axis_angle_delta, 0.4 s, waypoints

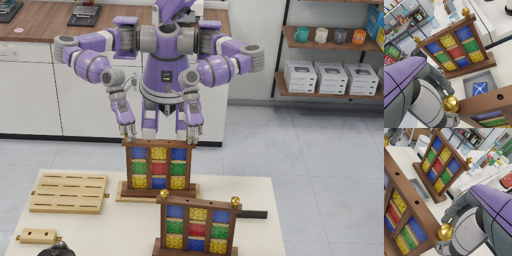R 558 -119 293, 0 -1 -100, 89 45 -1, 30, tips 15 24 124, 24 69 126, 7 69 125, -10 41 63. L 557 114 294, 0 0 -100, -96 -28 0, 31, tips 15 -24 124, 24 -70 126, 6 -70 125, -10 -41 64. Base. Camera 2001 85 1367, -81 2 -58, -1 100 5

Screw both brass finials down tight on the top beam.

right position: 0.1 0.0 0.0; rotation: 0.01 0.00 1.00 32.3; gripper: 3.0; thumb: 0.0 0.1 0.0; index: 0.0 0.0 0.0; middle: 0.0 0.0 0.0; ring: 0.0 -0.1 0.3
left position: 0.1 0.0 0.0; rotation: 0.00 0.01 1.00 34.1; thumb: 0.0 0.0 0.0; index: 0.0 0.1 0.0; middle: 0.0 0.1 0.0; ring: 0.0 0.0 0.1
base: 0.0 0.0 0.0
